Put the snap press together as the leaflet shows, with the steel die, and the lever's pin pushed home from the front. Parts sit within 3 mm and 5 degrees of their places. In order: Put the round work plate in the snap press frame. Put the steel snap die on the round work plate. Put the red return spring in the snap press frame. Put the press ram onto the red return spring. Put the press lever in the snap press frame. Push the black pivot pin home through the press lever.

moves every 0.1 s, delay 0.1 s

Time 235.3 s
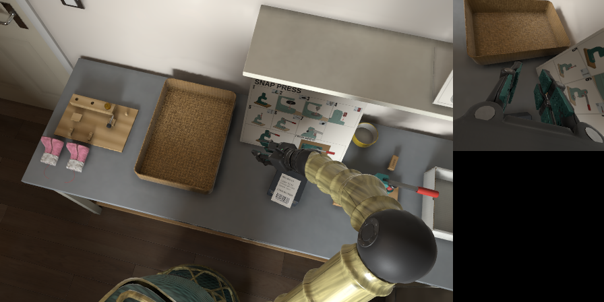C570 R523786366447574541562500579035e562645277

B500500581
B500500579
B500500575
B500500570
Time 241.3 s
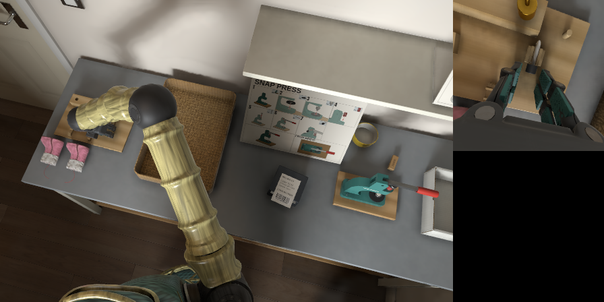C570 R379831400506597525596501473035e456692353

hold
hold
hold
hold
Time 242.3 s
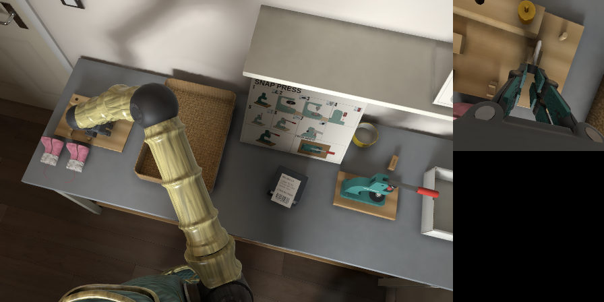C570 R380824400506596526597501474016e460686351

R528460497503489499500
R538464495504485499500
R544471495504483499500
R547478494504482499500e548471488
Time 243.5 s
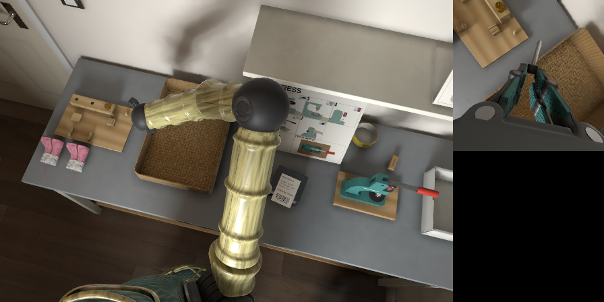C570 R434794393480590538589500545016e529660334

R546486494503482502500
R542488495503484502500
R534490496503486502500
R523493497502490502500
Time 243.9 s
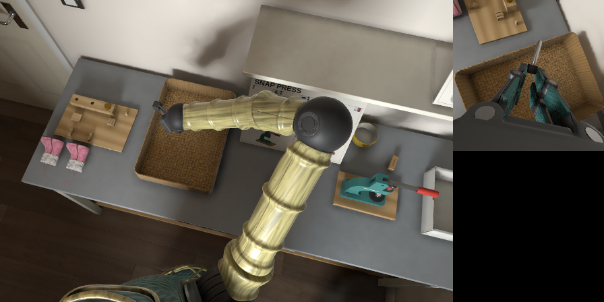C570 R453789391468587536575500566016e559666325

R514495499501494501500
R506498500
hold
hold
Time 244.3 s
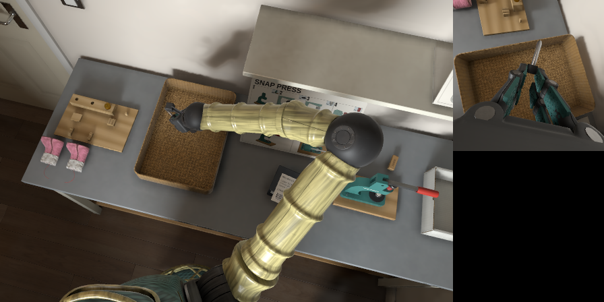C570 R459787390463586535569500572016e567669322

hold
hold
hold
hold
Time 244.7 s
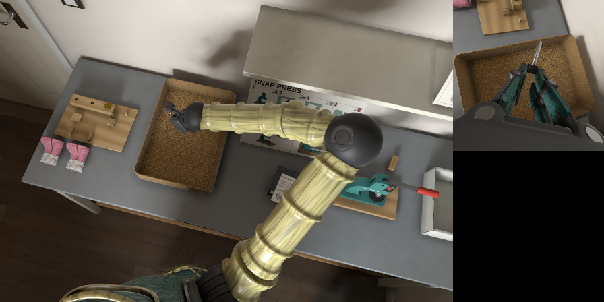C570 R459787390464586535569500572016e567669322

R498500499
hold
hold
R500499500
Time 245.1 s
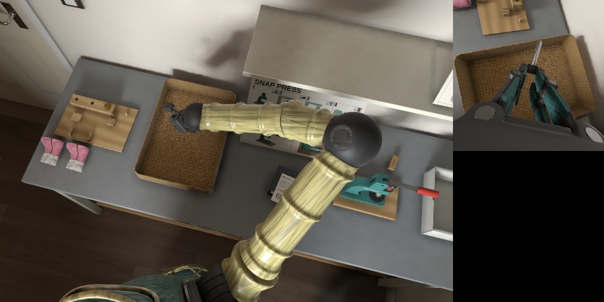C570 R458787390464586535569500572016e566669322

hold
B500500498
R500500500 B500500492
B500500482
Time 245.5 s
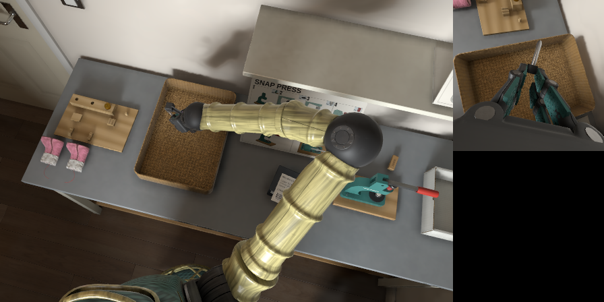C570 R460787390464586535570500571016e567669321

B500500472
R502499499 B500500463
B500500454
B500500447
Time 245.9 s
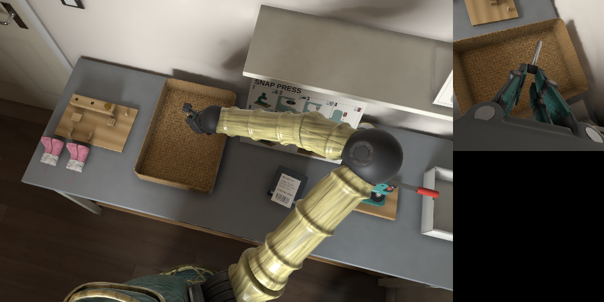C570 R480787389468586539577500564016e579669309

B500500439
R500499499 B500500433
R501499499 B500500427
B500500424
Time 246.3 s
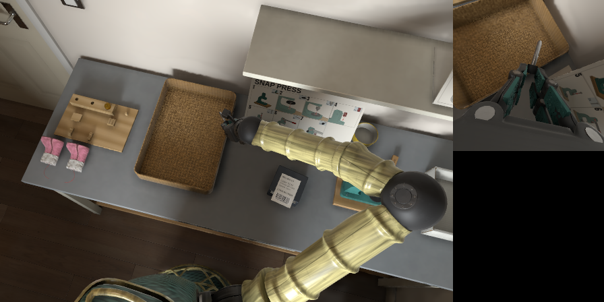C570 R515787380476586544588500547016e597670282

B500500420
B500500418
B500500417
B500500418
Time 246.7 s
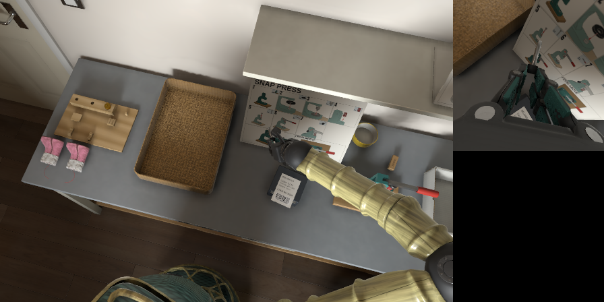C570 R554787361487586549597500525016e610670245

B500500420
R499500500 B500500422
B500500427
B500500432
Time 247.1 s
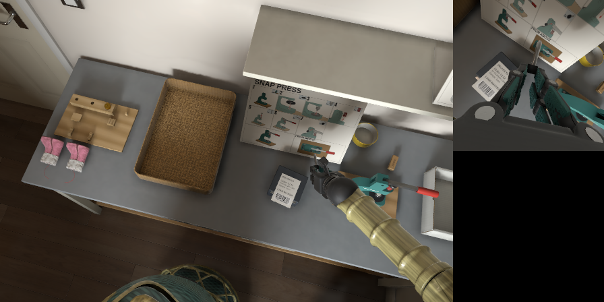C570 R586787334499586551600500502016e614670209

B500500438
B500500444
R499499501 B500500453
B500500461
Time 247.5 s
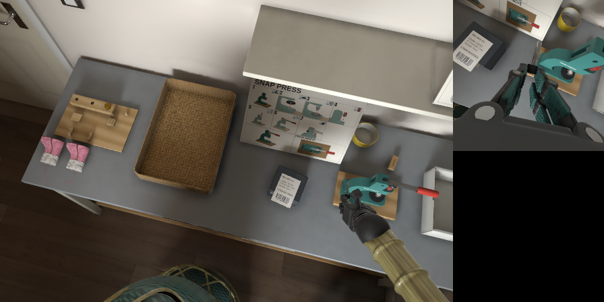C570 R607787308508586550599500484016e612670182

R498500502 B500500471
B500500480
B500500490
R499500502
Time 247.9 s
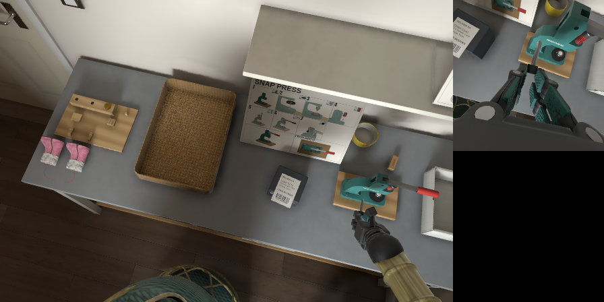C570 R611787300511586549598500479016e610669172

hold
hold
hold
hold
